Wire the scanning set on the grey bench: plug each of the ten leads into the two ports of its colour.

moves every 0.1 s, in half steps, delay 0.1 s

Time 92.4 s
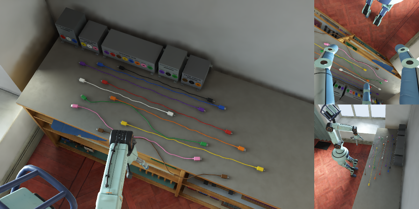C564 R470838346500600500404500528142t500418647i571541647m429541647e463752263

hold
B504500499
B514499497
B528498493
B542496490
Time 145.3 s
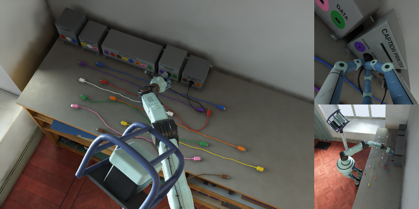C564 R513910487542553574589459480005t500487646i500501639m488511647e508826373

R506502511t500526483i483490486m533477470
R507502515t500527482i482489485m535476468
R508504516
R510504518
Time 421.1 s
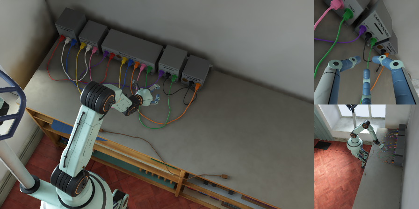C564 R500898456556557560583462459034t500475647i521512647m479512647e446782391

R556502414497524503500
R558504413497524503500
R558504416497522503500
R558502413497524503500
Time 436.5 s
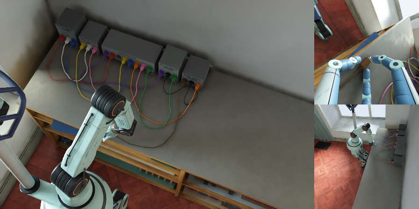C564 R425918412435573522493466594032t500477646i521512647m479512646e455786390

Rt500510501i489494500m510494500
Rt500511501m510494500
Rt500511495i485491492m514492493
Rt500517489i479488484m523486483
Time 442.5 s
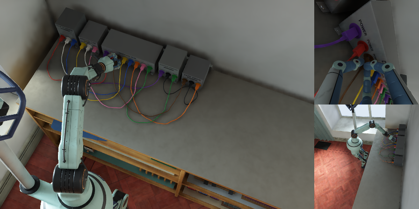C564 R442910517543556571583444494005t500485645i499500638m487509646e416808417

R507502518
R509500521
R511500522i486492489
R511502522
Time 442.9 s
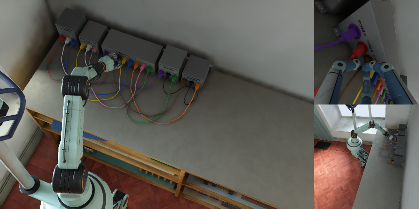C564 R442910519543557570583445494007t500485645i497498635m486508646e416809417

R508502519
hold
hold
R505502509t500524485i490494493m531483476
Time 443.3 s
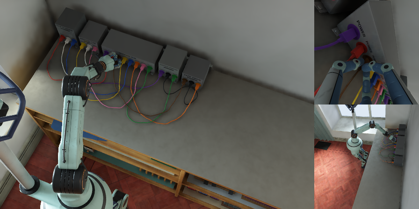C564 R442910519543557570583445495008t500485645i496498634m486507646e416810418

R500500500t500513493i502501503m519490489
R499500498t500500499i516509510m502499499
R500498500t500495501i521512511m496502500
R499490498t500494501i520511509m495501500
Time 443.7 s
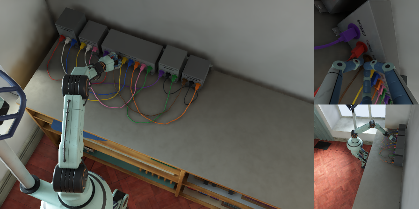C564 R442910518543557570583445494010t500483645i505503641m486510646e416809417

R497478490t500495502i510506504m495501501
R488460473501502502500t500496501m498501500
R484450459504504505500t500499500
R486454455510506515500t500501500
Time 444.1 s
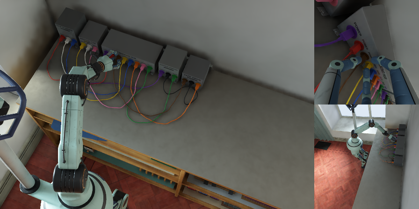C564 R440904515543556571583445493028t500477647i518511647m481511646e416804415

R490466456516510523500
R495474460520514527500t500501500
R497478459520514527500
R500480459520514527500
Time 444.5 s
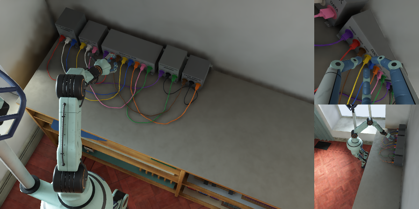C564 R438896505539554575590462480027t500479647i519511647m481511646e416793409

R500480459520512527500
R500482459520512527500
R500482459520514527500
R501484457520514527500
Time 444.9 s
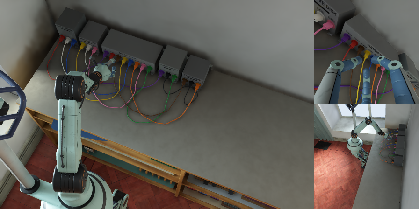C564 R438892496536550579593485468027t500479647i519511647m481511646e417786404

R501484457520514527500
R501484457520514527500
R501484457522514526500
R501484457522512526500
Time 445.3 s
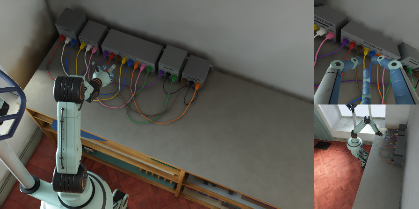C564 R438888487534544583590510458027t500479647i519511647m481511646e418782399

R500484459520512527500
R501484457520514527500
R501482457519514526500
R501482455518512522500
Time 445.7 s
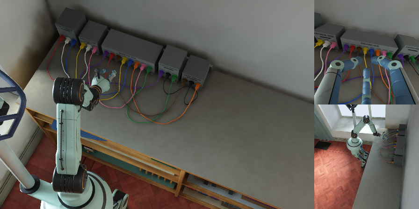C564 R438884478534538586581534453027t500479647i519511647m481511646e418778396

R501482455514508517500
R501484463509504511500
R501490476
R501496489
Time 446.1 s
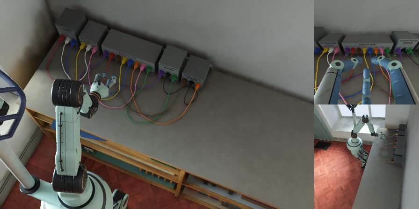C564 R438880469534534587574547452027t500479647i519511647m481511646e419775393

hold
hold
hold
hold
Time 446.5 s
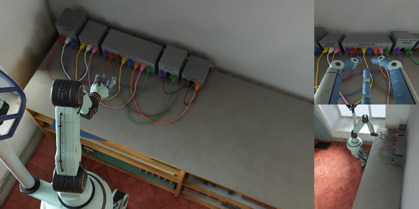C564 R439880468534534587574547452027t500479647i519511647m481511646e419774392

hold
hold
hold
hold
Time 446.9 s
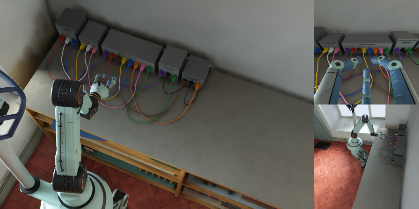C564 R438880468534534587574547452027t500479647i519511647m481511646e419774392

done
